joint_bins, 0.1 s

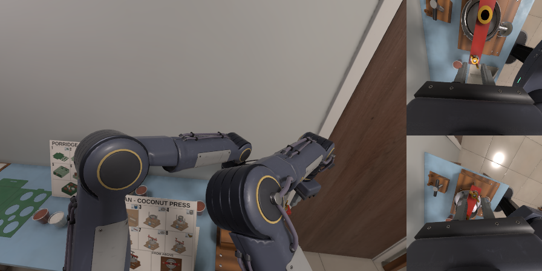R joints -57 58 -98 99 43 78 21, 438 -251 283, 0 0 -100, -91 -41 0, 32. L joints -35 41 5 85 -21 67 -35, 439 -46 268, 2 0 -100, -99 -11 -2, 32. Torso joints 572. Base. Camera 60 8 802, 80 8 -59, 10 -100 0

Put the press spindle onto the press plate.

129 127 130 124 127 129 117 97 126 119 122 137 127 121 144 74 128 128 128 128
